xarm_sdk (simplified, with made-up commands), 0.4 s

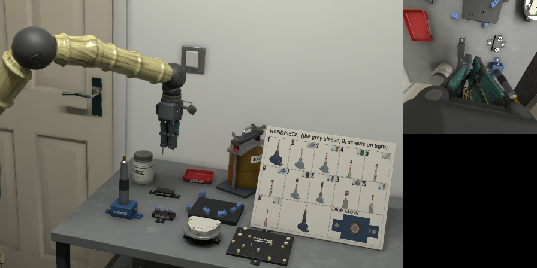R 778 -121 218, -3 0 -100, -57 -82 2, 6. Base. Camera 562 -1902 896, 17 93 -34, 99 -16 5
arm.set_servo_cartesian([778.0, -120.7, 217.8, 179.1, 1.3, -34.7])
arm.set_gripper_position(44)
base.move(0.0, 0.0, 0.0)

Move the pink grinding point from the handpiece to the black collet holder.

arm.set_servo_cartesian([806.5, -98.8, 132.1, 179.1, 1.3, -34.6])
arm.set_gripper_position(0)
base.move(-0.1, 0.0, 0.0)
